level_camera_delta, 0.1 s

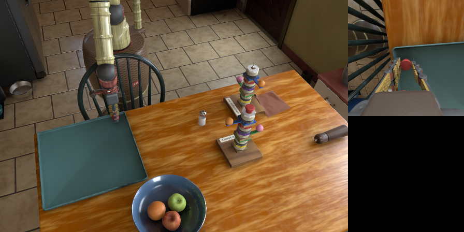R -280 1091 1017, 0 100 1, 31 1 -95, 33. Base. Camera 1130, 1 73 68, 100 -1 0

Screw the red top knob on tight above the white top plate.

R500489499500500500467
